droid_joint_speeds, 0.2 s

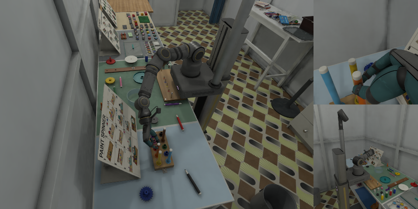R joints -15 78 59 59 -1 29 -11, 408 531 135, -58 50 -64, 65 76 0, 1, tips 15 30 104, 14 50 105, 6 37 56. Torso joints 575. Base. Camera 524 905 858, -17 -65 -74, -98 20 5

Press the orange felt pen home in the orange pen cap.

[0.01, 0.03, 0.01, 0.01, 0.00, -0.03, -0.03, 1.00, 0.002, 0.009, -0.007, 0.003, -0.008, -0.008, 0.000, 0.000, -0.007, -0.001, 0.000, 0.000, 0.00]
